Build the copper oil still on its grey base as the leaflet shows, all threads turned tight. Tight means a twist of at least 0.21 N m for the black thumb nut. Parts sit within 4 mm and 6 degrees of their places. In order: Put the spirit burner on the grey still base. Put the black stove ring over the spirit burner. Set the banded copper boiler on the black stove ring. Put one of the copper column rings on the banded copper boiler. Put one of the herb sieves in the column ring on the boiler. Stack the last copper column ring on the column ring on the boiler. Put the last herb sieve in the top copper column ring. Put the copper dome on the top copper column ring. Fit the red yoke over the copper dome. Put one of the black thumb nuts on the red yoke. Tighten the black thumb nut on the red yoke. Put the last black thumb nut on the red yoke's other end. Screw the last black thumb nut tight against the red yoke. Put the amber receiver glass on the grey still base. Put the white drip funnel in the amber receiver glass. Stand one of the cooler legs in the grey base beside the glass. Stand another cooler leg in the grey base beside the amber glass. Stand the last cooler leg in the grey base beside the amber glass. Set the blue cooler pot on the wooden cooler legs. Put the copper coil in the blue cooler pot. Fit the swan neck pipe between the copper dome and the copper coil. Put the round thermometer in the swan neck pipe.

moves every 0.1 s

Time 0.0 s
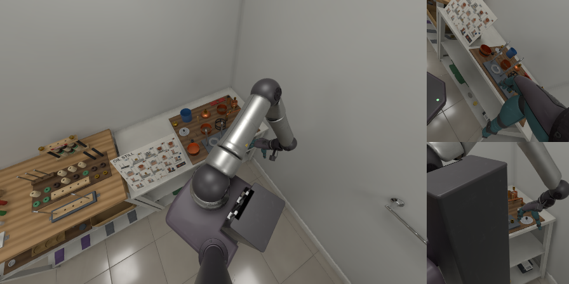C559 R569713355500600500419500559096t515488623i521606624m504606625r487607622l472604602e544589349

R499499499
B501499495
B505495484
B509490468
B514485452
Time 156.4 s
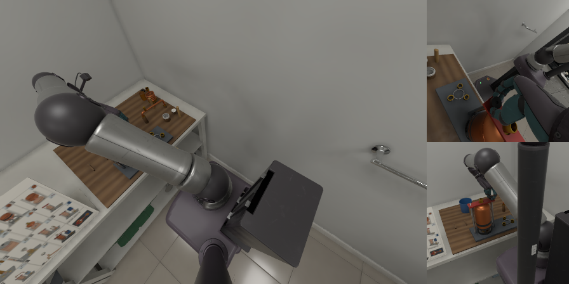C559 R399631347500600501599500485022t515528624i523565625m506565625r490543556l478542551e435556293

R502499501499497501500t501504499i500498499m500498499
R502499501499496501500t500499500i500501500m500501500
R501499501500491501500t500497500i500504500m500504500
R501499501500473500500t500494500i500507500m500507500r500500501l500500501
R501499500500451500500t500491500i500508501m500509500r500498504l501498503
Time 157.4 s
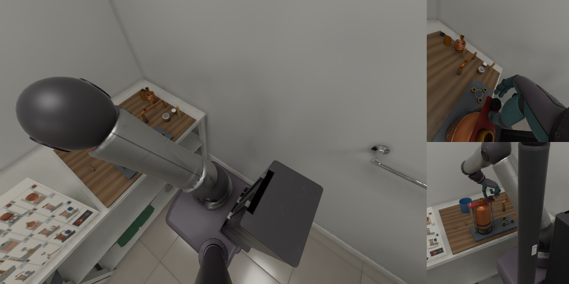C559 R399631348500600499554501584042t515519624i524575625m507575625r490541564l478540556e452541283

R500500498501419500500r500500502l500500502
R500500497501422500500
R501499498501425501500r500500502l500500502
R501499498500435501500r500499501
R502498499500446501500l501500501
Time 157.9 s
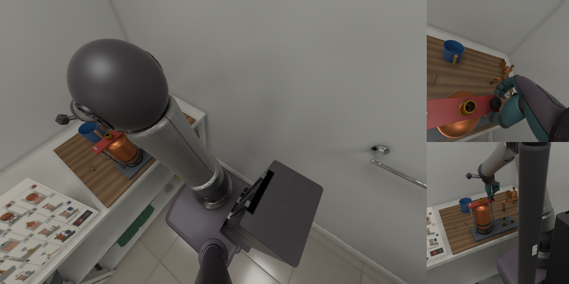C559 R398631347501600499459501591041t515519624i524575625m507575625r490540566l478540559e474531284

R501498500501455501500
R501498501501460502500l501499501
R501498501501462502500
R502498501500463501500
R502498501500463501500
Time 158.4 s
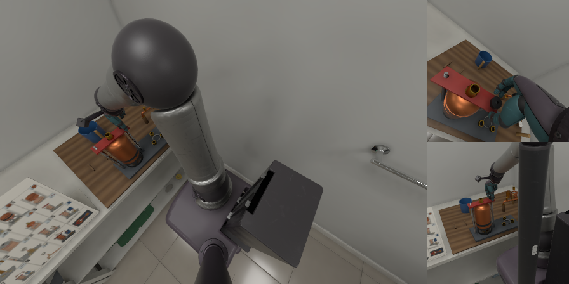C559 R399631347501600499418501558041t515519624i524575625m507575625r490540566l479539560e483530292

R501498501500463501500
R501499501500460501500
R500498501500453501500
R501498500500444501500
R500497500500435502500
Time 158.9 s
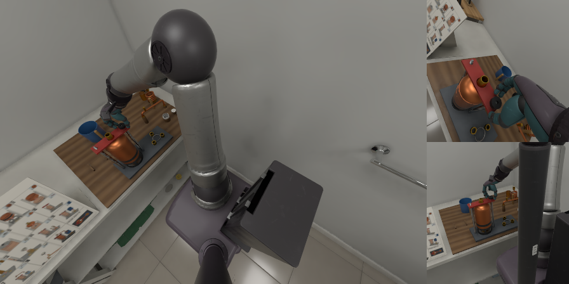C559 R398631347502600500400502501041t515519624i524575625m507575625r490540566l479539560e489533308

R501497500500427502500
R501498501499423502500
R502499501499420501500
R503501502500420500500
R503501501500420500500
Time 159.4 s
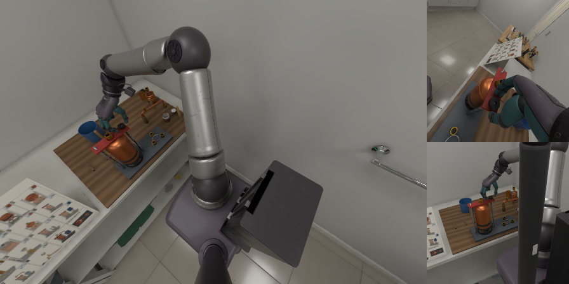C559 R398630347499600500447500415041t515519624i524575625m507575625r490540566l479539560e486548334

R503502501500420499500
R502502500501420499500
R502502500501437498500
R501501500501460498500
hold
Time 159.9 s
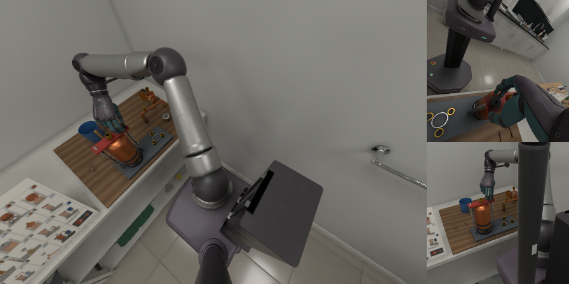C559 R399631347499600500529500404041t515519624i524575625m507575625r490540566l479539560e470562343

hold
hold
hold
R501500499500501500500t500502500i500497500m500497500
R501500499500503500500t500512500i500488500m500488500
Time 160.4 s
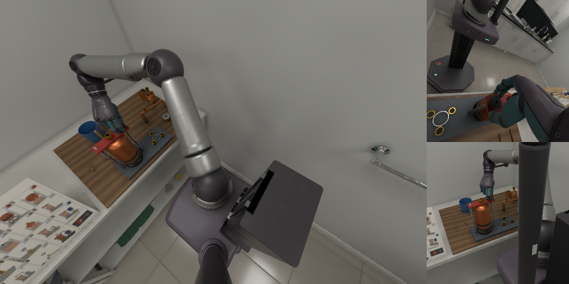C559 R399631347500600500532500405038t515520624i524573626m507573625r490540566l479539560e467563343

R501500499500505500500i500488500m500488500
R501499500500509500500t500511500i500494500m500492500
R501499500500526500500t501500499m500498499
R501500500500546500500t502511497i499493498m499494497r500500499l500500499
R502500500500562500500t503521493i498487496m499489495r500500497l500500497
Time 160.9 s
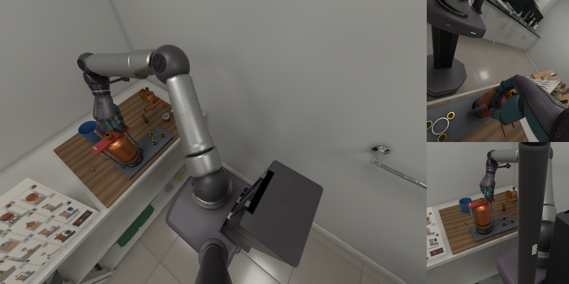C559 R399631347500600500502500400023t515527624i524566626m506566625r490540565l479539559e472561343

R502499500500570500500t503528490i498484495m499486494
R501498500500573500500r500500497l501500497
R501498500499574501500i497484495m499486494r500500497
R501499500500575501500t504527490i497485495r500500497l501501498
R501499500500575501500m500487495r500500497l500500498
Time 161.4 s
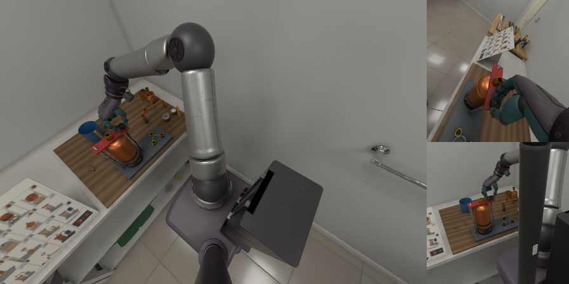C559 R398631347501600500419500442021t515528624i524564626m505564625r490540561l479540555e488545331

R501499500500574500500
R501499500500572500500t503528490r500501497l500500498
R501499500501563501500
R501499500501553501500
R501499500501545501500r499501499l500501499
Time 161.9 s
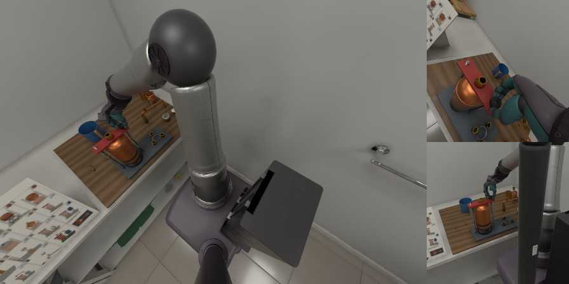C559 R398631347501600500403501525021t514528624i525564626m506564625r491541557l479540552e489532306

R501499500501540501500
R501499500501538501500
R501499500500537501500r500501499l500501499
R501499500500537500500
R501499500500538500500
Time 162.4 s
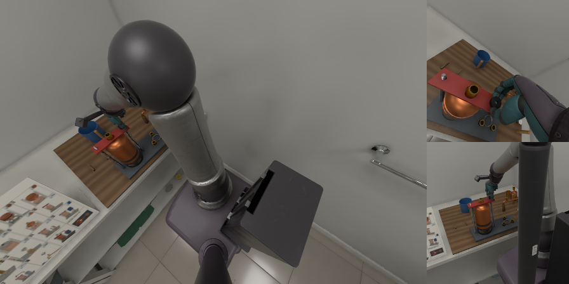C559 R399631347500600499427501568021t514528624i525564626m506564625r490542556l478541551e482530291

R501499500500541500500
R501498501501546500500
R501498501501551500500
R501498501501559500500
R501499501501566500500e453517489
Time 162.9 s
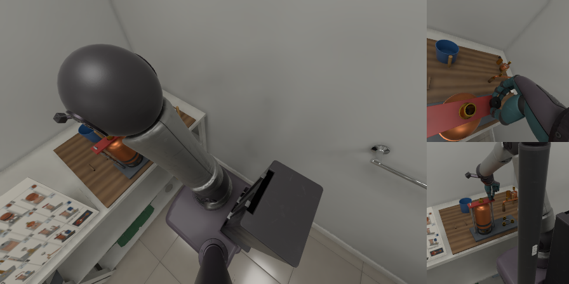C559 R399631347500600499484501599021t514528624i525564626m507564625r490542556l478541551e472531283

R501498501501571500500t505528490r500501499
R501499501501574500500
R501499501501575500500
R501499501500575500500
R501499501499574500500
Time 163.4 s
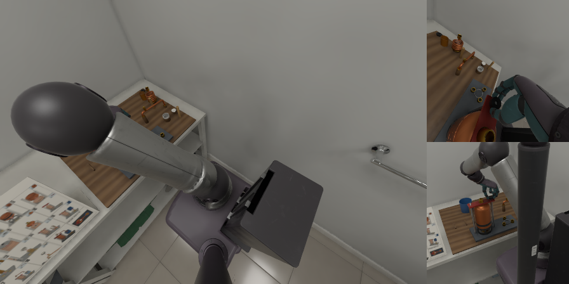C559 R399631348499600501573500569021t514528624i525564625m506564625r490543556l478541551e451541282

R501499501499574500500
R501499501499574500500
R501499501499567500500
R501498501499548500500
hold
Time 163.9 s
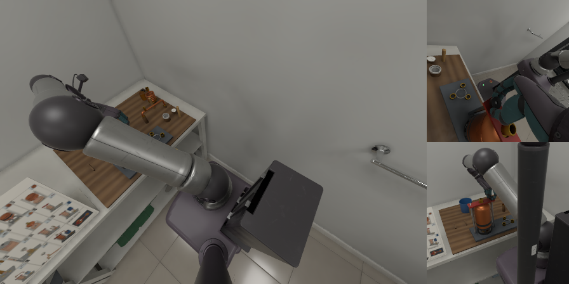C559 R399631347500600501600500490021t514528624i525564626m506564625r490543556l478541551e435555290

hold
hold
hold
hold
R501499501499499501500t504519494i498490497m500492497
R501499501499497501500t501505499i499498499m500498499
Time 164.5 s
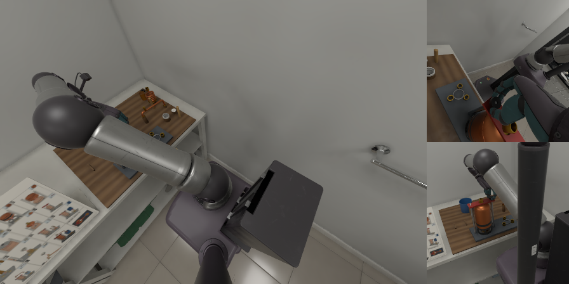C559 R399631347500600501599500485022t514528624i525564626m507565626r490543556l478541551e434556292

R501499501499495501500t500498500i500501500m500501500
R501499501499491500500t500496500i500503500m500503500
R502499501500472500500t500494500i500506500m500506500r500500501l500500501
R501499500500451500500t500491499i500510499m500510499r500499504l500500503e521476479
R501499500500433501500t501494500i499507500m500507500r500497505l500499503
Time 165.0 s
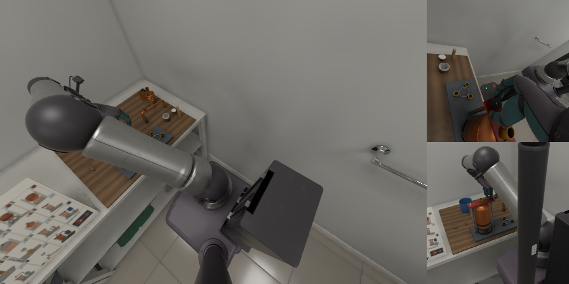C559 R399631347500600500599500517040t514519624i525573625m507574625r490542558l478541553e437553289

R501499499500424500500t501498500m500503500r500498506l501498505
R501499500500420500500r500499503l500499503
R501499499500419499500r500500502l500500503
R501499499500419500500r500500502l500500502
R501500498501420500500
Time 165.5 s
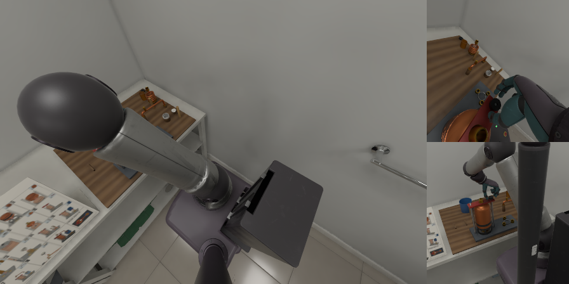C559 R399631348500600499535501594042t515519624i524575626m507575626r490540564l478540558e456538281

R501500498501422501500r500500502l501500501
R501500497501425501500r500500502l501500501
R502499498501435501500
R502499499501446501500l500499501
R502498500501455501500
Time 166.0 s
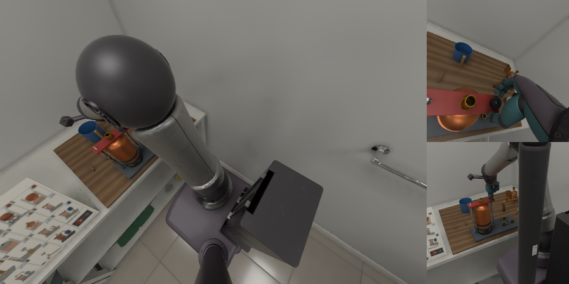C559 R398631347501600499448501585042t515519624i524575626m507575626r490540566l479539559e476530285

R501498500500460501500
R501498501500462501500
R501498501500463501500
R501498502501463501500
R501498501501463501500
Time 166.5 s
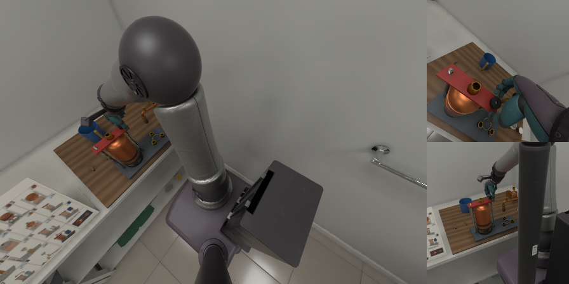C559 R398631347501600500413501549042t515519624i524575626m507575626r490540566l479539560e484530294

R501499501500460501500
R501499500500453501500
R501498500500444501500
R500497500500435502500
R501497501499427502500
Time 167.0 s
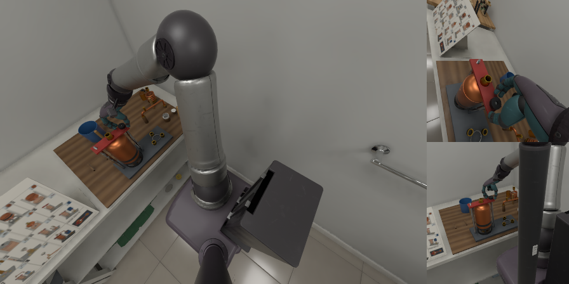C559 R398631347501600500401501483042t515519624i524575626m507575626r490540566l479539560e489534312

R501498501499423501500
R502499501499420501500
R503500501500420500500
R503501501500420500500
R503502501500420499500
